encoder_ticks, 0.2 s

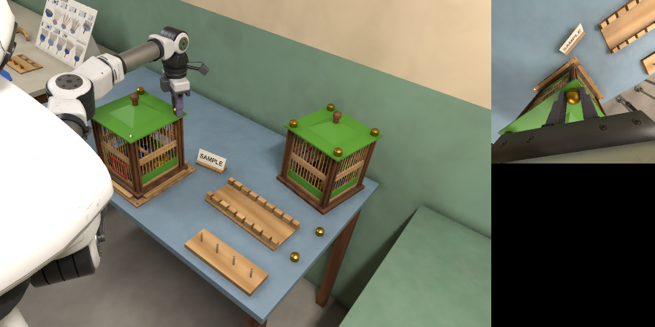R joints -59 100 95 55 79 92 29, 805 353 247, 0 0 -100, -40 -92 0, 25. Torso joints 675. Base. Camera 100 -441 889, 63 46 -63, 63 -77 7
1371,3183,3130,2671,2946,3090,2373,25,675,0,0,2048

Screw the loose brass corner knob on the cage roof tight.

1373,3178,3124,2668,2954,3093,2551,14,675,0,0,2048
